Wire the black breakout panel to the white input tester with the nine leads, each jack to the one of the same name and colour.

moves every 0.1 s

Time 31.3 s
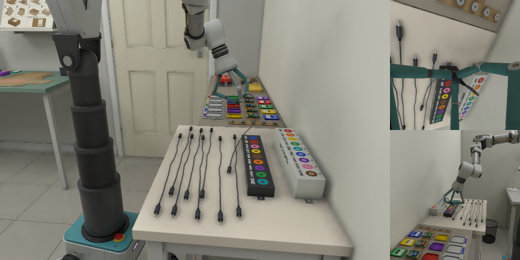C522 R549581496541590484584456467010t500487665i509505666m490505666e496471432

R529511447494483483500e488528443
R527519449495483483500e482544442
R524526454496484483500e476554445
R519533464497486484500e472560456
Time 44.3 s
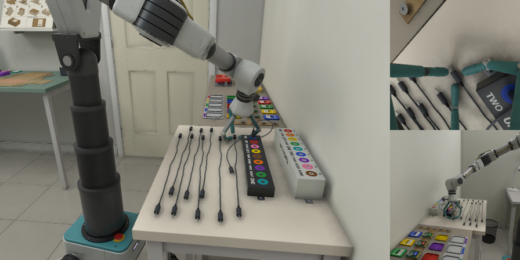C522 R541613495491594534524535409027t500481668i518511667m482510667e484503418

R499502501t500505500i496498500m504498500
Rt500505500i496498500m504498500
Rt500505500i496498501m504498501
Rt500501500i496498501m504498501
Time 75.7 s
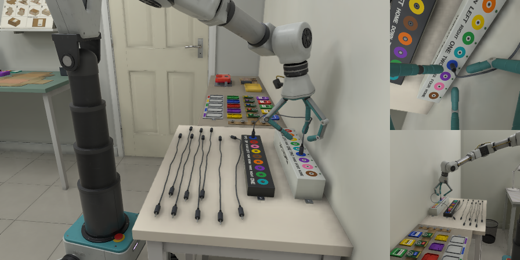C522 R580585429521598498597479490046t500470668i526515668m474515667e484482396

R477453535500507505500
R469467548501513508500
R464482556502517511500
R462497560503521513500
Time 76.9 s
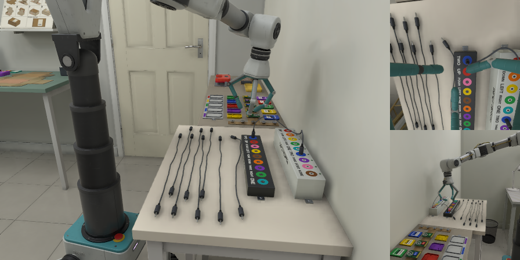C522 R547584478488599510575516436046t500470668i526515668m474515667e490486412

R473546543510523510500
R479552532510522509500
R486553522510520507500
R492549513508515505500
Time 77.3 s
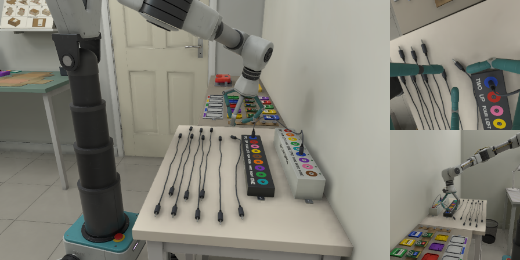C522 R540599490482595524556530423046t500470668i526515668m474515667e487497417

R496540506505510503500
R498526503
R498514502501502500500
hold
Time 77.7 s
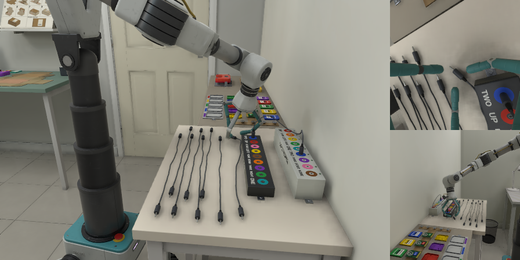C522 R539609492481594530548535420046t500470668i526515668m474515667e484504420

hold
hold
hold
R500504499500504500500t500503500i498498500m502499500
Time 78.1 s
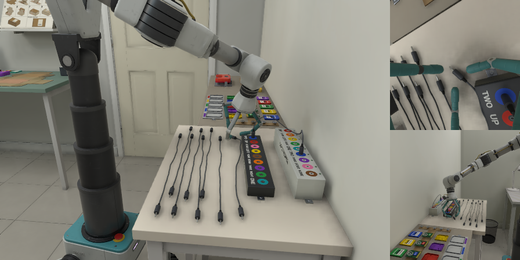C522 R539609492482594530548535420046t500470668i526515668m474515667e484504420

R500508498500507500500t500505500i496497500m504497500
R500512497500508500500t500505500i496497500
R500511499500507500500t500505500i495498500m504498500
R499509500t500505500i495498500m504498500
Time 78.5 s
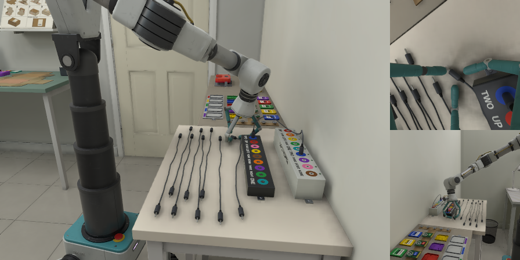C522 R539613491484593532542536416033t500477668i520511668m479512667e483506420

Rt500505500i495498500m504498500
R499503502t500505500i496497500m504498500e501498503
R498502502t500505500i496498501m504498501e501499502
R498502503t500505500i496498501m504498501e501498503
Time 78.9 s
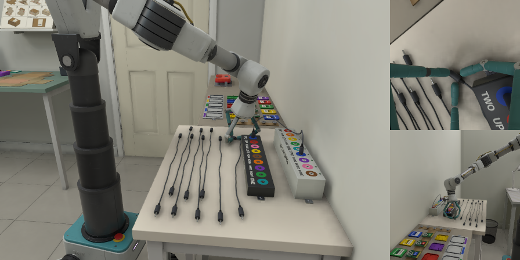C522 R539614491485594532541535416021t500484668i515508667m484509667e483506420

Rt500499500i496498501m504498501e500500503
R498501503t500498500i496498500m504498500
Ri496498500m504498500
Ri496498500m504498500
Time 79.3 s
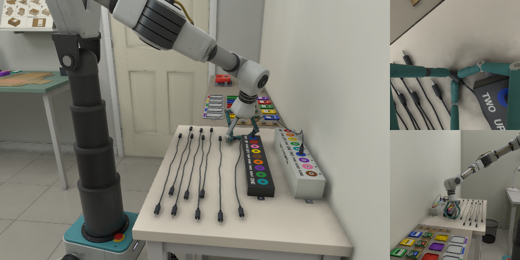C522 R539614492484593532541535416015t500483667i510505667m488506667e483506420

Ri500501501m500500501
R498497502t500504498i497499498m503499498
R498493502t500508496i492496496m507497496
R499488501t500510494i489494493m511494493
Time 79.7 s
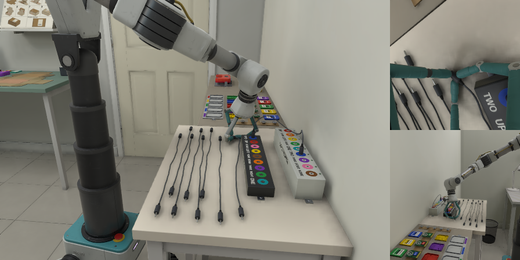C522 R539613492484593532541536416009t500488665i509504666m489505666e483506420

R499482501t500506497
R499477501t500501500i490497494m511496494
R499475501i489497494
R499480501t500500501m511497494
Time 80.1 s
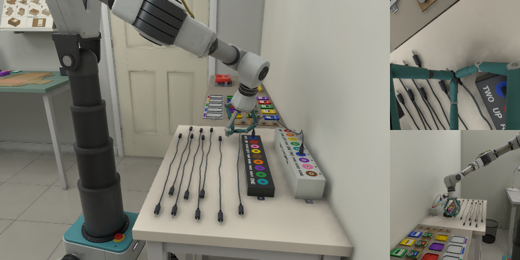C522 R539607492484593532541535416007t500490663i509503666m490504666e483503417

R499487501i489498494
Rm511498494
Ri488498493m512498494
hold
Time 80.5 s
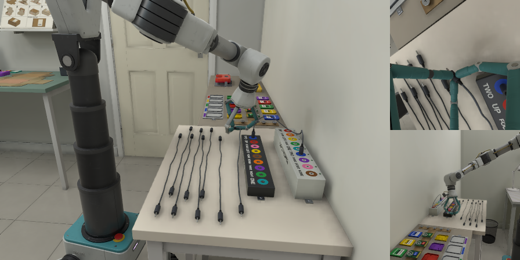C522 R539605492484593532541536416007t500490664i509503666m490504666e484502415

Rt500500501i488499493
hold
R499497499
R498490493497497498500i487498493
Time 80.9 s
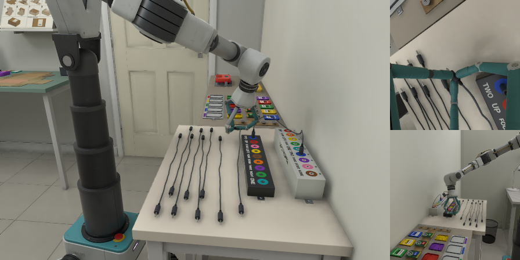C522 R539604492484593532541536416008t500489664i509503666m490504666e484502415

R498481486493493496500m513498493
R498474478489488493500t500500501i487499493
R498472472486485491500i488499493
R500472467485483490500t500499501m512498493e507469481
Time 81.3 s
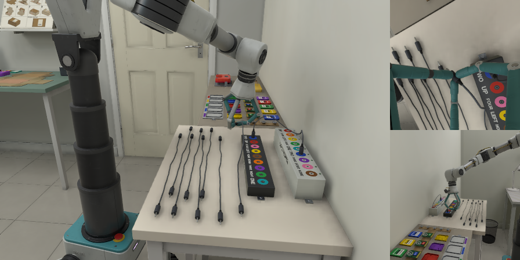C522 R539598484488597520553523418008t500489665i509503666m490504666e485496410

R500474464484482489500
R502477462484482488500i487499492m513498493
R503480460485482487500
R504482459486482486500i487499493
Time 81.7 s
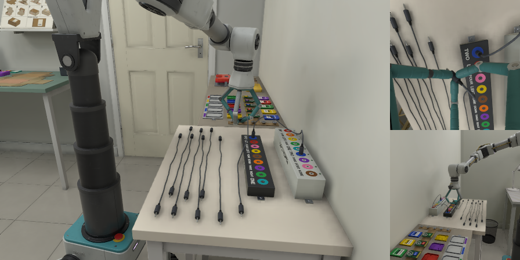C522 R541591471499600502570502428008t500488665i509504666m490504666e486487403

R505484458486482486500m512499493
R506487457487482485500e493482473
R507489457488482485500i487499493e491484472
R508490456489482484500e487486468
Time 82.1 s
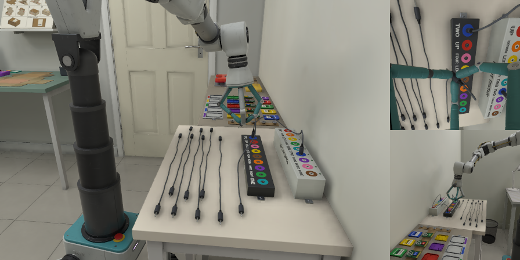C522 R544587456516598490581481444009t500488665i509504666m490505665e484481395

R508492456490483484500t500499501m513498493e484489466
R508494456490483483500e481492465
R508496456491482482500e477496463
R508498456492482482500e473501462
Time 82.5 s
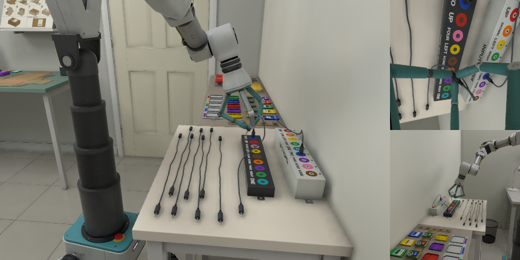C522 R548585442536592485584461462009t500488666i509504666m490505665e479479384

R509500456493482481500e469504461
R509505457494482481500e465510461
R508512459495482481500
R506521465496483482500e457533468
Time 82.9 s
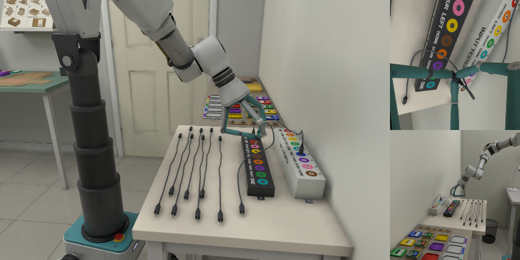C522 R553587428556582489580443481009t500488666i509504666m490505665e469481373

R505527472497485484500e458539475
R502530481498489488500e468537486
R501527490e481526495
R500519497e491516500
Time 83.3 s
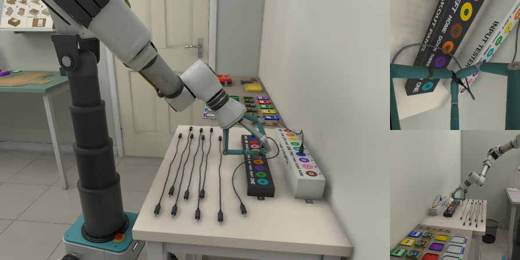C522 R554595422566575494574434491009t500488666i509504666m490505665e459491367

Rm513499493
hold
hold
Ri487499493
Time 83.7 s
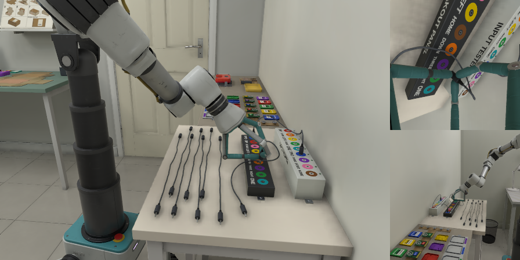C522 R554597422567574494574433491009t500488666i509504666m490505665e458493368

hold
hold
hold
R499502501502500500500
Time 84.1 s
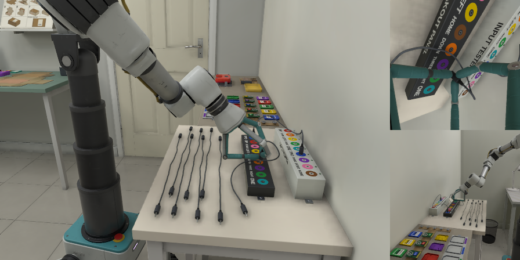C522 R555597422567574494574433491009t500488666i509504666m490505665e458493368

R500505501504500500500
R499507501
R499506501
R499506502
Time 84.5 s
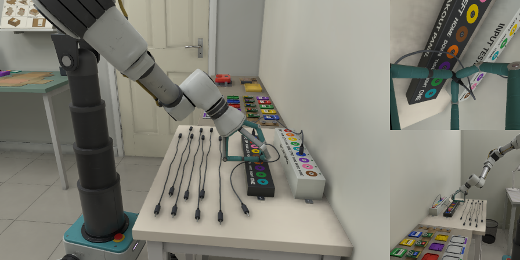C522 R554599423567574497574433489009t500488666i509504666m490505665e457495367

R499506501
R499505501
R499504501
hold
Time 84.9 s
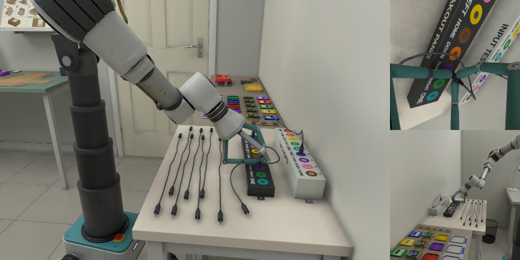C522 R554601422567574497574433489009t500488666i509504666m490505665e457496368

R499502501500500501500
R499501501500500506500
R498500501500500513500
R498499501500500519500t500505496i491495495m509494496
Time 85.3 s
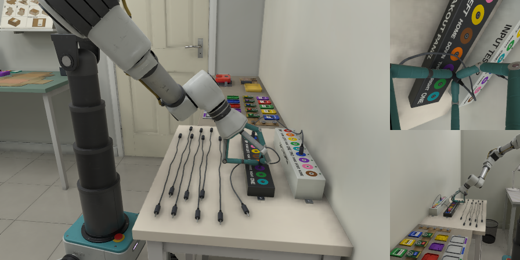C522 R554602422561579497578439489009t500488666i509504666m490506665e459495369

R497498501500499522500e525470509
R496498501500499523500
R497498501500499523500i490497495e525475515
R497498501500500523500m510497495e525479518
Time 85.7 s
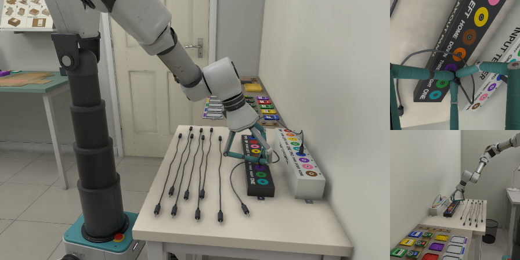C522 R553602422541591498591459490007t500491663i509503666m490504666e467485372

R497498501500500522500
R496500502500500517500t500501500
R496502502
R495506502i489497494
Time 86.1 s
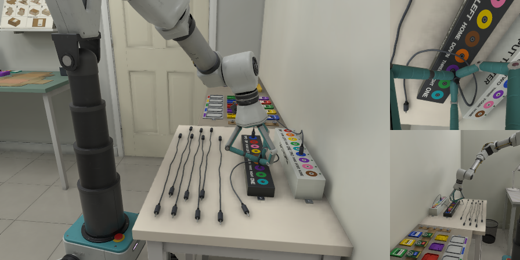C522 R551603423525597498596475490007t500491663i510503666m490504666e473481377

R496508501
R497509501
R497510501
R497509501
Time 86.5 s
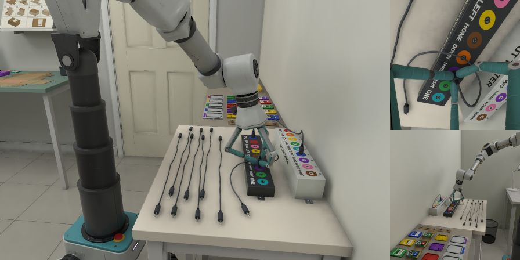C522 R551605423524597498596475490007t500492663i510503665m490505665e473482378

hold
Ri489498496
hold
hold
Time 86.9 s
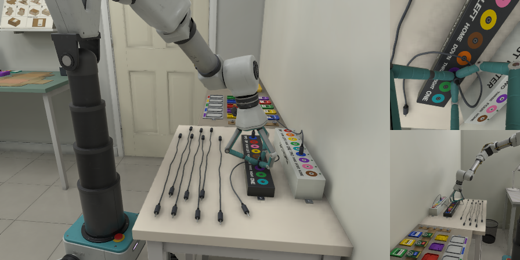C522 R551605423524597498596475490007t500492663i510503665m490505665e473482378

R499502501500500503500t500499500i491498497m508497496
R500499501500500506500t500499500i497499499m503499499
R501498501i500500501m500500501
R500496501t500499500i501501500m499500500
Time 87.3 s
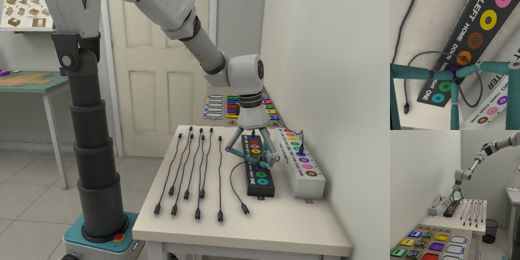C522 R551605423520598498598480490008t500491663i510503665m489506665e475481380

R500493501i501501500m499501500
R500489501i501501500
R500486501
R500485501
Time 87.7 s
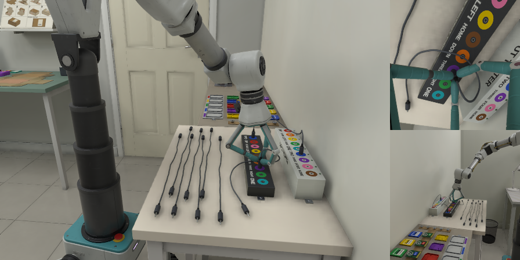C522 R551602423519598498598481490010t500490663i511504665m489506665e475480380

R499489500t500499501i501502500
R499493500t500497503i502503501m499501501
Rt500496504i502503502m498501502
Rt500496503
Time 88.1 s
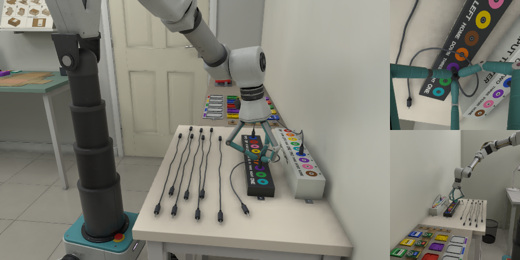C522 R551600422519598498598481490016t500486667i513507667m487507667e475478379

hold
hold
Rt500504500i496498500m504498500
hold
Rt500505500i496498500m504498500
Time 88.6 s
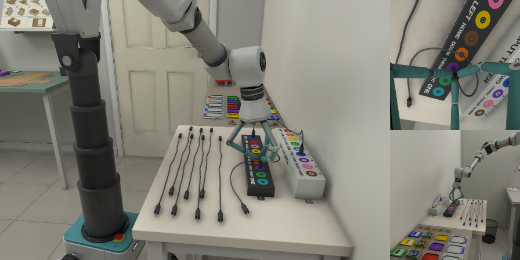C522 R551600422519598498598481490009t500489667i510505667m490506667e475478379

Rt500504500i496498500m504498500
Rt500504500i496498500m504498500
Rt500504500i496498500m504498500
Rt500504500i500501500m499500500
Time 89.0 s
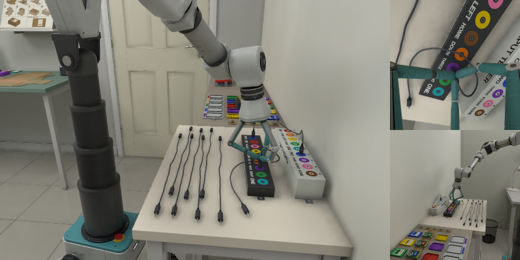C522 R551600422519598498598481490002t500494667i507504668m493504668e475478379

Rt500500501i499500500m501500500
Rt500503498i494497497m506497497
Rt500507495i490494494m510494494
Rt500509493i488493492m512493492
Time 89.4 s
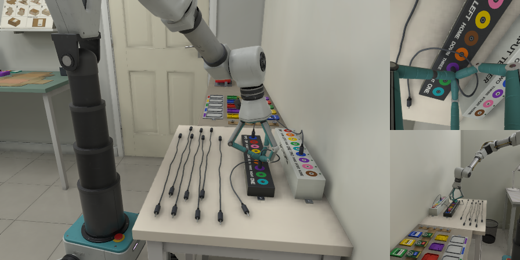C522 R551600422519598498598481490000t500495667i506503667m494504667e475478379

Rt500509494
hold
Rt500508495
R499500501
R498501501
R498503501e502500502
R497505501
R497507501
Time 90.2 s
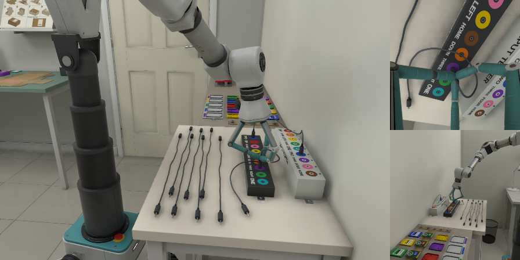C522 R551601422520598498598480490000t500496666i506503667m494504666e475478379

R497509501
R497510501
R497511501
hold
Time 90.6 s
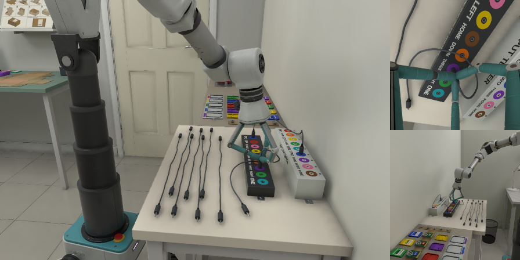C522 R551602422520598498597480490000t500497664i507504666m493505666e475478379

hold
hold
R497507501t500506497i489493495m512492495
R497504501t500499499i496497497m505496497
R497502501t500485502i509505501m491504501
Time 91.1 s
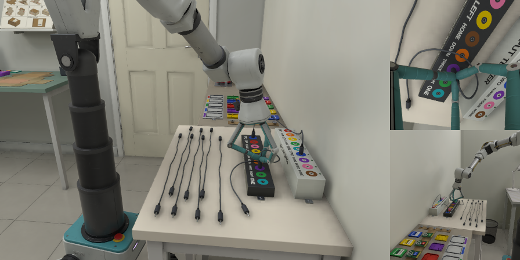C522 R551602422520598498597480490000t500496664i507504665m493505666e475479379

R497500501t500478503i518510502m482510502
R497497501t500478503i520511503m480511503
R499493501i512506501m488507501
R499493501i504502500m496502500
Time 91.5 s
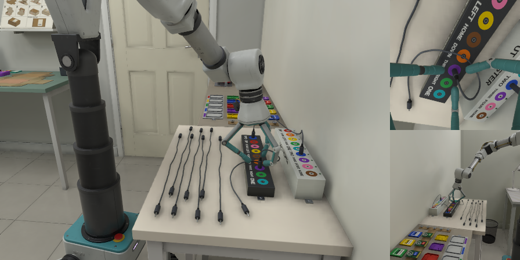C522 R550602422519598498598481490046t500471667i526515667m474515667e475479379

R499493501
R499487501
R499479501
R498467499m501500500
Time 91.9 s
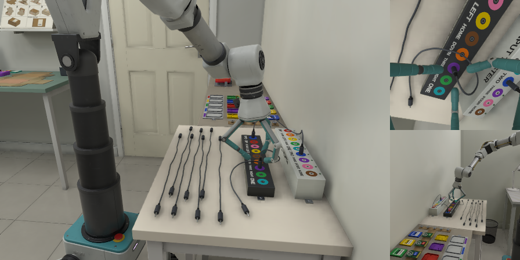C522 R550599422519598498598481490047t500470667i526515667m474515667e475477378

R496458495e494472486
R492453485500496501500
R488456476500492503500
R486467472500486505500
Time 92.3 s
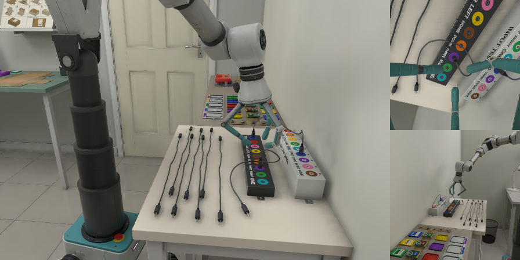C522 R549586419519598498598481493047t500470667i526515667m474515667e471468372

R487478473500481507500
R488488476500477508500
R489494477499475509500
R489498478498475509500
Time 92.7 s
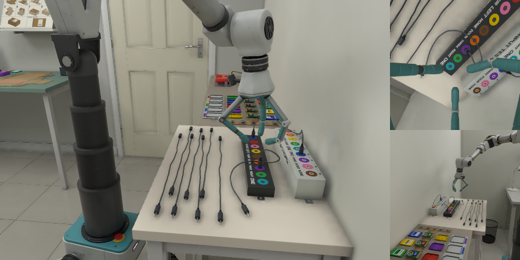C522 R544581410511599502598488515047t500470667i526515667m474515667e468463368

R489500477498475508500e501497500
R490501477497475508500e501497501
R490503477497475507500e501499501
R490504478496475507500
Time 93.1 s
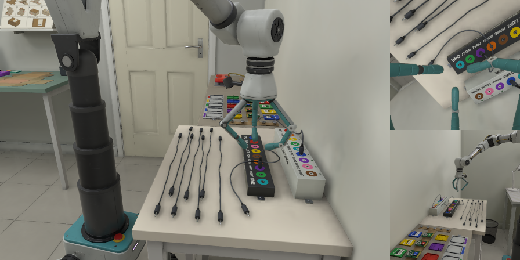C522 R541581403503600501591497540047t500470667i526515667m474515667e468461367

R490506478495475507500
R490508479495475507500
R490509480494475507500
R491511481494475506500
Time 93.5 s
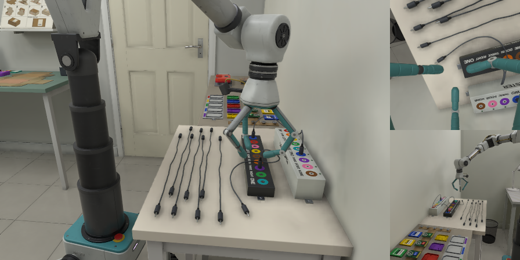C522 R537584396496600496577506563047t500470667i526515667m474515667e468462368

R491512482494475506500
R492514483494475505500e502514503
R493515484493475505500e501516503
R494517485493475505500
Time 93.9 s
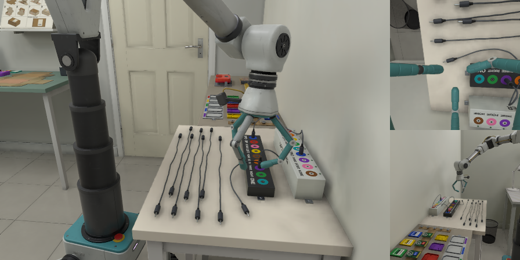C522 R535588389492599488557514581047t500470667i526515667m474515667e469465369

R495518488492475504500
R495520490492475503500e501520504
R496521491492475503500e499523503
R496522493492475502500
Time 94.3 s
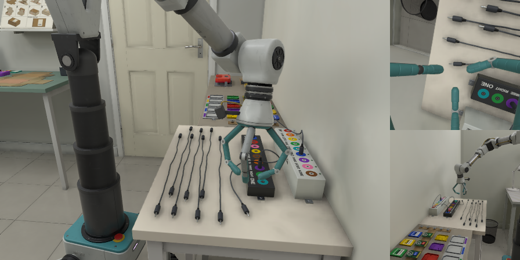C522 R533595385492597478533523591047t500470667i526515667m474515667e470471371

R498522494492474502500e499524504
R498523497492474501500e497525503
R499524499492476500500
R499526499493480500500
